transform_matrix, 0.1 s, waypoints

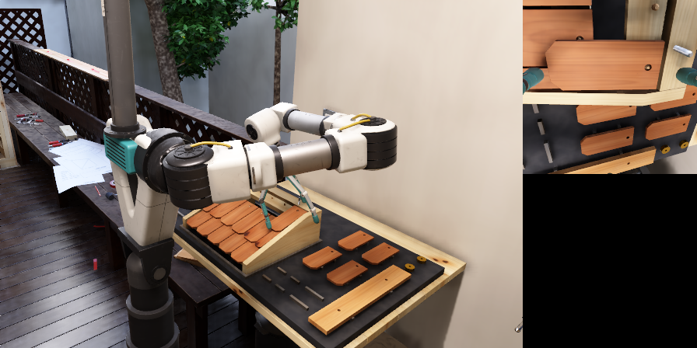R 441 -92 157, 28 -26 -92, 80 -47 38, 160, tips 0 -86 200, 75 43 200, -75 43 199. Base. Camera -374 -882 764, 60 70 -39, 77 -64 3
matrix: 0.532 0.799 0.280 0.441 0.843 -0.469 -0.263 -0.092 -0.079 0.376 -0.923 0.157; gripper: 0.160; thumb: 0.000 -0.086 0.200; index: 0.075 0.043 0.200; middle: -0.075 0.043 0.199
base: 0.000 0.000 0.000

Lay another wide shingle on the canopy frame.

matrix: 0.524 0.826 0.206 0.461 0.843 -0.469 -0.263 -0.161 -0.121 0.312 -0.942 0.169; index: 0.074 0.043 0.200; middle: -0.075 0.044 0.200
